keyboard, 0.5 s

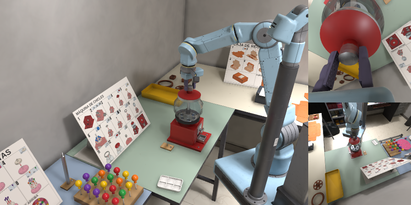R 158 618 1199, 0 100 0, -87 0 -49, 35. Base. Camera 918, 0 50 86, 100 0 0

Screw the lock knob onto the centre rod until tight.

> d13 s8 q55
